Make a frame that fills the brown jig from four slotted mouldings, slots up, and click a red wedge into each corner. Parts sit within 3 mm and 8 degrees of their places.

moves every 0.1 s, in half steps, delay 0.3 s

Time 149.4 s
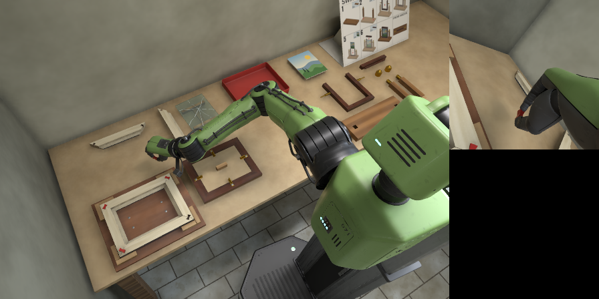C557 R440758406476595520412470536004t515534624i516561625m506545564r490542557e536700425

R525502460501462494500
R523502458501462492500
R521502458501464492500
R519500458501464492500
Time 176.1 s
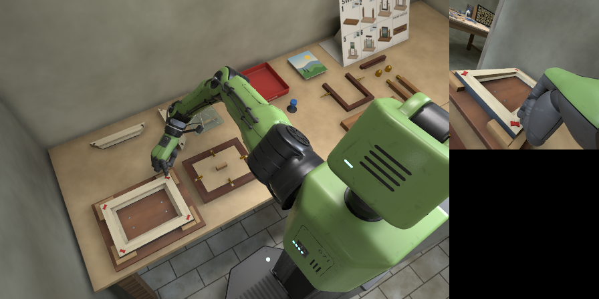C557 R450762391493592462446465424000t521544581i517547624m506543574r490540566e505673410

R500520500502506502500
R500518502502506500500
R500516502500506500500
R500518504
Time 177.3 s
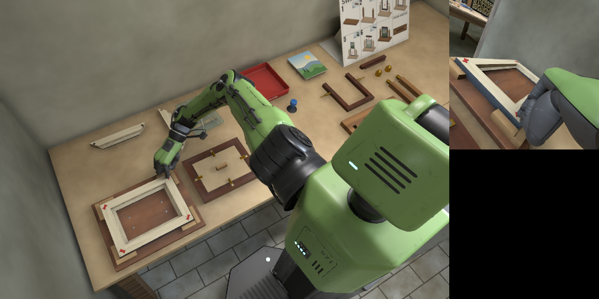C557 R451766392487594468443467425000t521544581i517548625m506543574r490540566e508676409

R494494499500492498500i500501500
R496480498500486498500
R498474498500484498500i499500500
R498484500500488500500i500502501
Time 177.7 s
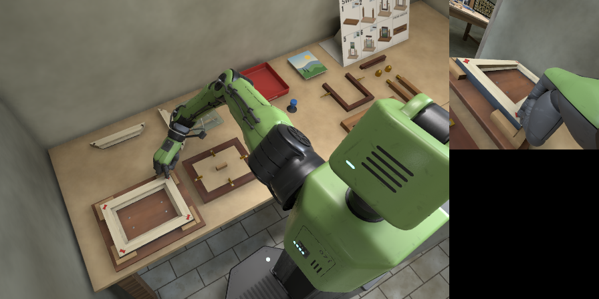C557 R450766392488594468444467424000t521544581i517548625m506543574r490540566e507675410

R498496500500496500500i500502501
hold
hold
R502502482498496498500
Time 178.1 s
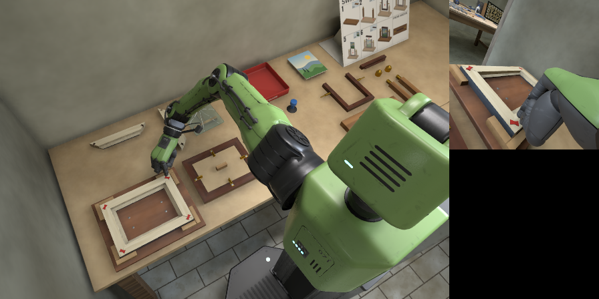C557 R450761391492594467452467419000t521544581i517547624m506543574r490540566e504670410

R509500461494492497500i500499500
R515500443492488495500
R522500430492488495500
R531502421492488495500
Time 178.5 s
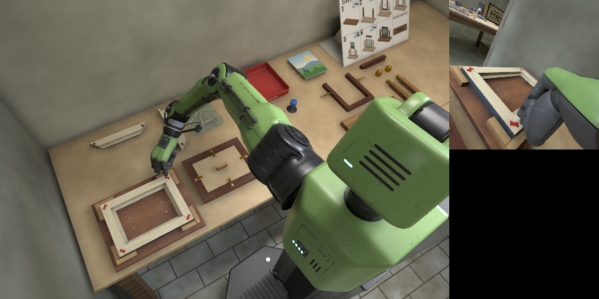C557 R450761390493594466452467419000t521544581i517548625m506543574r490540566e503670410

R537504419492488495500
R543506420492490495500
R546508424494492497500
R545512436
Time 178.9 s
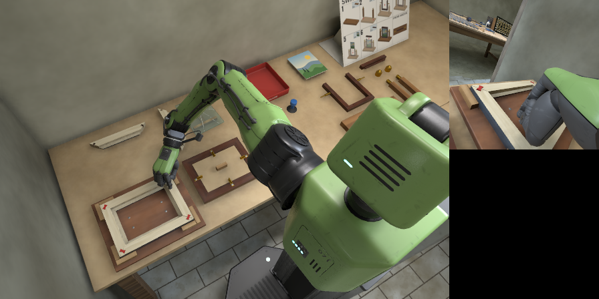C557 R456760375500592460458464417000t521544581i518547624m506543574r490540566e503667411

R542514450
R531512465
R522510476
hold
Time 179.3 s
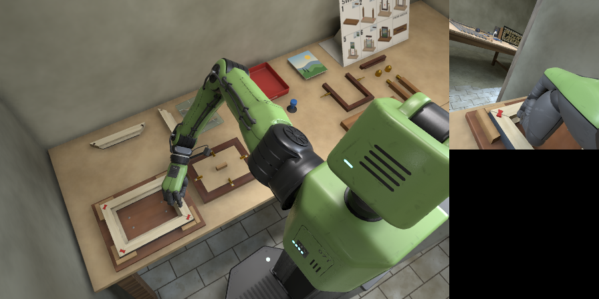C557 R466760360505590456462461416000t521544581i518547624m506543574r490540566e505667412

R502508496
hold
hold
hold
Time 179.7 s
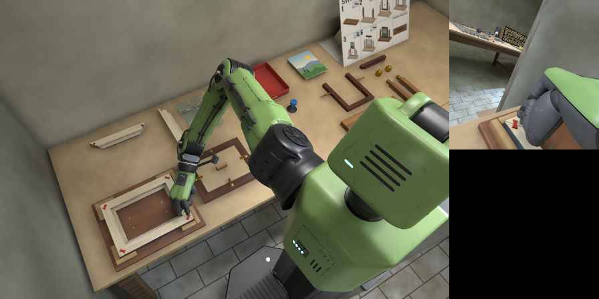C557 R471761354505590456462461416000t521544581i518547624m506543574r490540566e508668413

hold
hold
R500508498500502500500
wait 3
R498512498507496507500
R498518496515492513500
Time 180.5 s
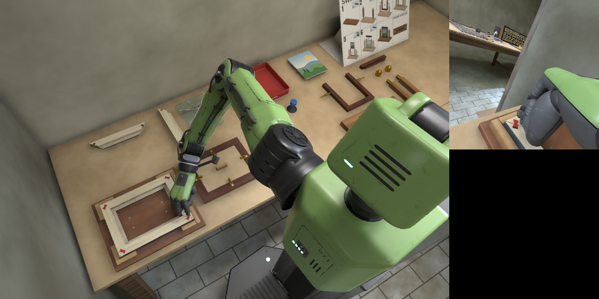C557 R471761354504590456461461417000t521544581i518547624m506543574r490540566e508668413

R500520496515494513500
R502522498511500509500
R502524500506508505500
R502524500504510502500
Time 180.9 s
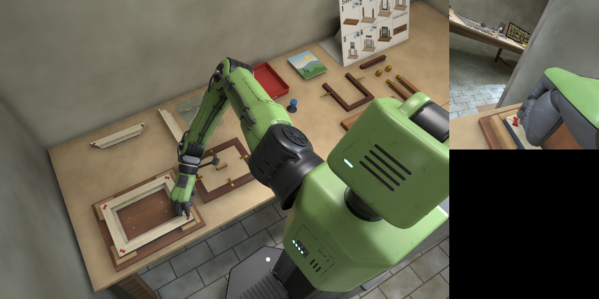C557 R471763354500593462466464413000t521544581i518547624m506543574r490540566e507667413

R500518500502508500500
R500514500500506500500
R500516502i500501500
R500516504502504500500i499502501
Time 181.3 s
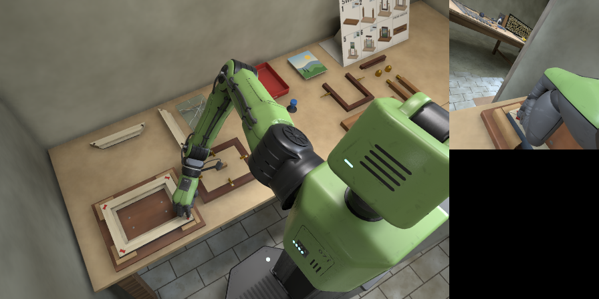C557 R471766354496594466464467413000t521544581i518547624m506543574r490540566e510669413

R500516504502504500500
hold
R501518506
hold
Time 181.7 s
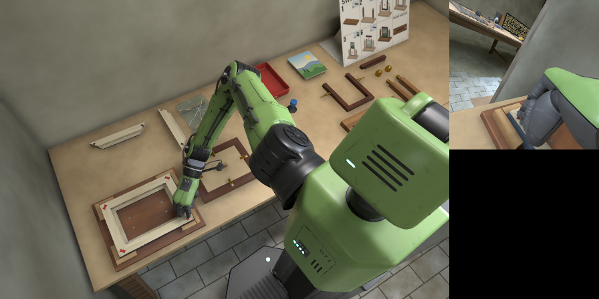C557 R471766354494594465461466414000t521544581i517546624m506543574r490540566e512670413

R500514504504500498500
R498510504504498498500
R498504500504494500500
R496498498502490500500
R496484498500480498500
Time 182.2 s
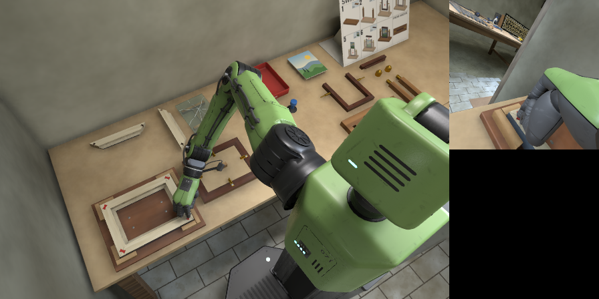C557 R471766354494594465461466414000t521544581i517547624m506543574r490540566e512670413

R498476498498476496500
R498484498498482498500i500499500
hold
hold
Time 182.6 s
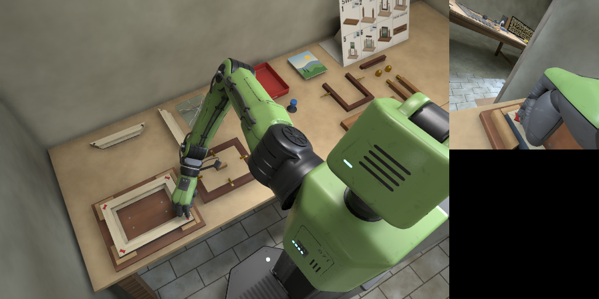C557 R471764354498594466469467411000t521544581i517549625m506543574r490540566e507666413

hold
hold
R498498498494500497500
R498488498487498491500
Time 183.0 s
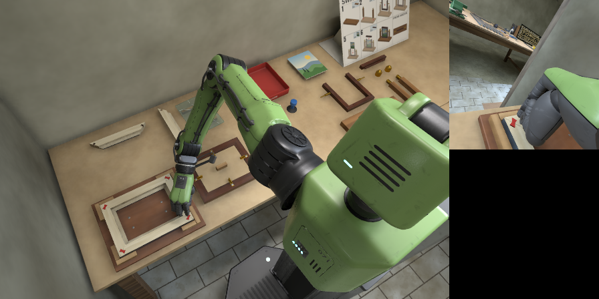C557 R471761354501594465475466409000t521544581i517547624m506543574r490540566e503663412

R502474498481492488500
R507464493475488488500
R517458489475482486500
R527454484477476486500
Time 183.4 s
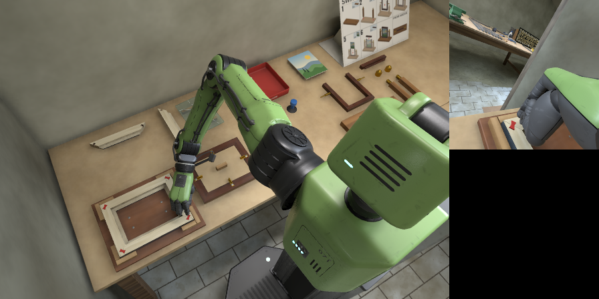C557 R471760354503592462475464410000t521544581i517547624m506543574r490540566e502663412

R529456486479476488500
R525462488483480489500
R521472490487484491500
R515480493489488493500
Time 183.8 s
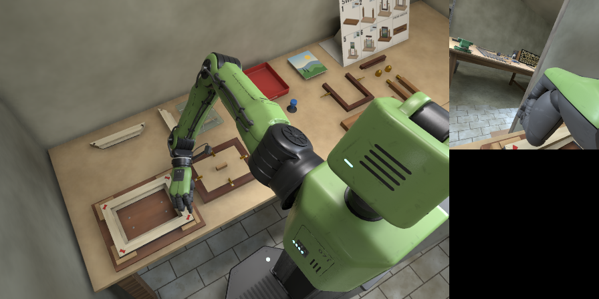C557 R474750352517584448480451415000t521544581i517547624m506543574r490540566e498661411

R508492497
R502502500498498498500
hold
hold
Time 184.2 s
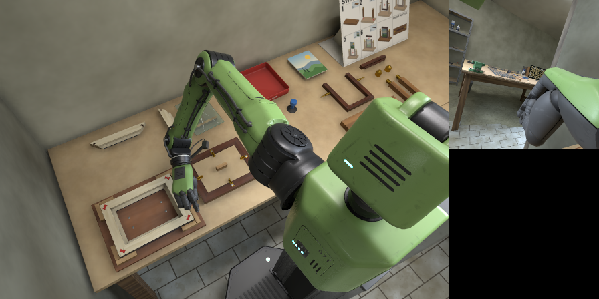C557 R480741349531575442488442419000t521544581i517547624m506543574r490540566e494658411

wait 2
Rt500500502i500504501m500500501
Rt499498517i498518504m500501511r500499505
Rt497481538i498537504m499511532r499501524
Rt495458541i502546502m498540547r498527550
Rt496448526i504541497m498559539r498555550
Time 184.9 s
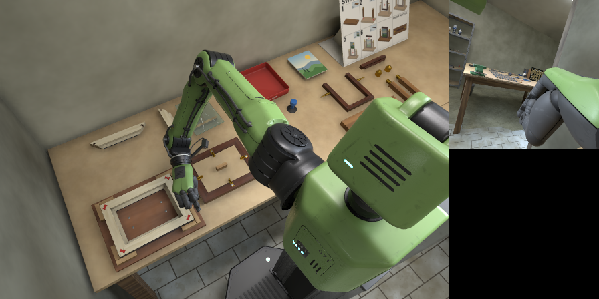C557 R481740349532574441489442420000t521544582i517548625m506543575r490540566e494658410

Ri503528495m499552519r498565530
Rt499480498i503516496m500526502r499540507
Rt499492498m500510499r500518498
Rr500507499
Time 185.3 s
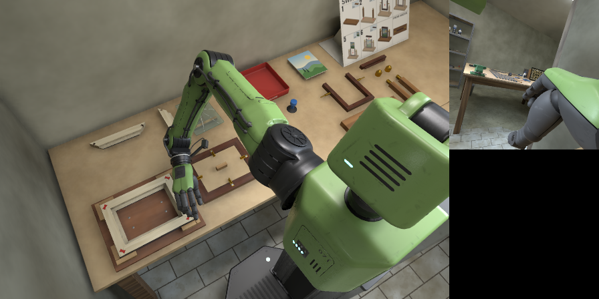C557 R481740349532574441489442420059t516509625i518590628m504576622r488561615e494658410

hold
hold
hold
hold
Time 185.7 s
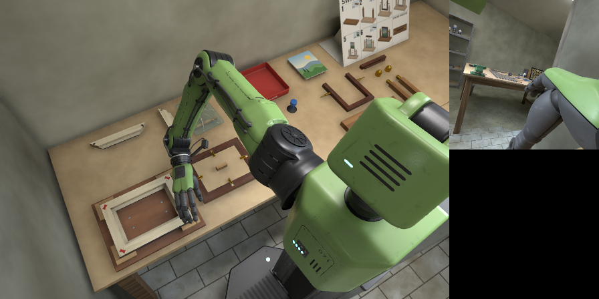C557 R481740349532574441489442420096t515488623i521606624m504605625r487605622e494658410

hold
hold
hold
hold
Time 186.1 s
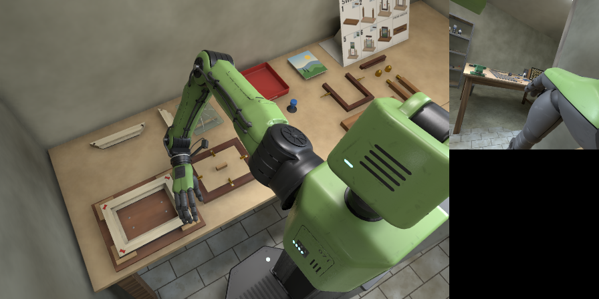C557 R481740349532574441489442420096t515487623i521606624m504606625r487607622e494658410

hold
hold
hold
hold
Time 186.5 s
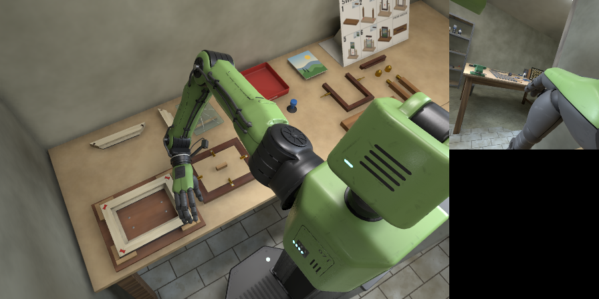C557 R481740349532574441489442420096t515487623i521606624m504606625r487607622e494658410

done
